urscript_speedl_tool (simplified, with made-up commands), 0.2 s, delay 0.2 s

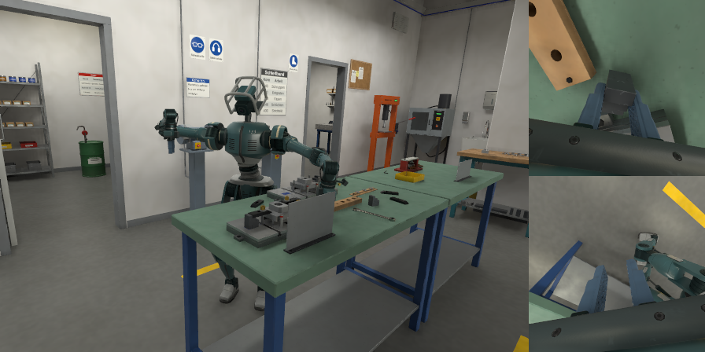R -526 280 1742, 0 100 0, 3 0 100, 26. L 291 464 1322, -2 99 13, 10 13 -99, 30. Base. Camera 502, 1 23 97, 100 -3 0

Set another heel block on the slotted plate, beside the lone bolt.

right: speedl(in_tool([0.000, 0.000, 0.000, 0.00, 0.00, 0.00]), a=5)
right: rq_move(194)
left: speedl(in_tool([-0.016, -0.026, -0.143, 0.01, 0.01, 0.04]), a=5)
left: rq_move(253)
set_base([0.000, 0.000, 0.00])
